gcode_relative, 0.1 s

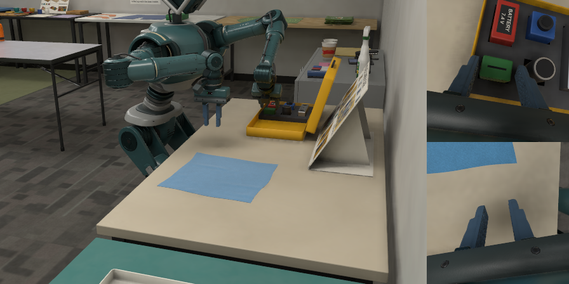R 336 -292 100, 0 0 -100, -99 -16 0, 30. L 380 119 60, -12 66 -74, 98 18 0, 52. Base. Camera 1059 -1657 598, -44 83 -35, 89 46 -1

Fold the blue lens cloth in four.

T1 G91 G1 X0.1 Y0.1 Z-8.9
T2 G91 G1 X-3.6 Y-8.5 Z10.3 A-1.5 B-0.3 C0.0 S29.9
